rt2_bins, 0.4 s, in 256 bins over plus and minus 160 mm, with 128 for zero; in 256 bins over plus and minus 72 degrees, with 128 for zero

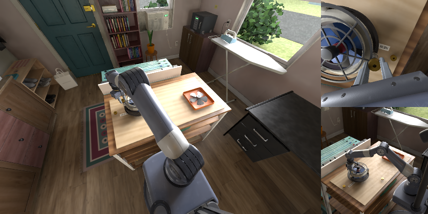R 643 193 163, 0 0 -100, -55 84 0, 29. Base. Head -22 52. Camera 12 126 796, 57 -23 -79, -37 -93 0

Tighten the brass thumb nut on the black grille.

0 128 128 128 128 128 128 153 128 128 128 128 128
